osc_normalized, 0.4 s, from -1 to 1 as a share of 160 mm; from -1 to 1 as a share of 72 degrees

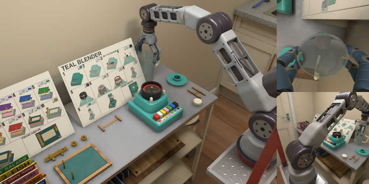R 1019 -30 145, 0 0 -100, 98 19 0, 97, tips 18 -57 147, 18 56 147, -18 55 147, -18 -57 147. Base. Camera 139 881 924, 56 -54 -63, -68 -73 2

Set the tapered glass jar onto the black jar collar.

[-0.049, -0.027, 0.128, 0.000, 0.001, 0.035, -0.30, 0.000, 0.000, 0.000, 0.000, 0.000, 0.000, 0.000, 0.000, 0.000, 0.000, 0.000, 0.000, 0.000, 0.000, 0.000]
